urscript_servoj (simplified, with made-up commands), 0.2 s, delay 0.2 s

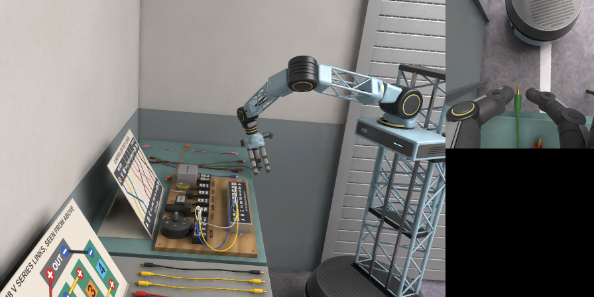R joints 3 75 -55 99 -120 -63 27, 496 -399 842, -27 14 -95, 35 94 4, 17, tips 0 -21 176, 30 125 157, 0 19 178, -30 125 156. Torso joints 624. Base. Camera 1528 1372 1612, -40 -86 -32, -92 39 8
servoj([0.0438, 1.3159, -0.9669, 1.7228, -2.0895, -1.1045, 0.4627])
rq_move(226)
set_thumb([0.000, -0.021, 0.176])
set_index([0.030, 0.125, 0.157])
set_middle([0.000, 0.019, 0.178])
set_ring([-0.030, 0.125, 0.156])
set_torso([0.624])
set_base([0.000, 0.000, 0.0000])

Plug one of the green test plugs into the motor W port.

servoj([0.1055, 1.4153, -0.9669, 1.4706, -2.2249, -1.3125, 0.5789])
rq_move(216)
set_thumb([0.000, -0.024, 0.176])
set_index([0.030, 0.126, 0.157])
set_middle([0.000, 0.022, 0.178])
set_ring([-0.030, 0.126, 0.156])
set_base([0.000, 0.000, 0.0002])
